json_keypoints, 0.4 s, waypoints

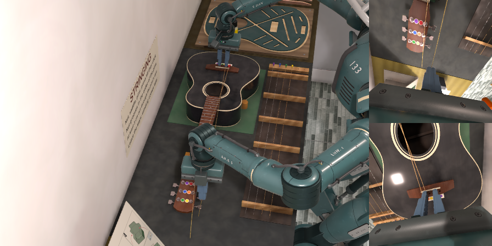R 539 -321 815, 2 1 -100, 100 -2 2, 13. L 484 342 854, -1 8 -100, -100 -5 1, 0. Base. Camera 284 1339 2086, 17 -71 -69, -98 -22 -2
{"right": {"points": [536.7, -322.5, 934.5, 522.6, -321.1, 814.2, 556.0, -321.8, 814.9]}, "left": {"points": [484.6, 332.1, 973.8, 473.5, 341.3, 854.3, 493.5, 342.3, 854.2]}, "base": [0.0, 0.0, 0.000]}

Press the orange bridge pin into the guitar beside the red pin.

{"right": {"points": [536.6, -323.7, 909.1, 521.4, -322.7, 788.9, 554.7, -323.1, 789.3]}, "left": {"points": [485.8, 332.7, 973.5, 474.5, 341.4, 854.0, 494.5, 342.3, 853.8]}, "base": [-0.1, -0.1, 0.000]}
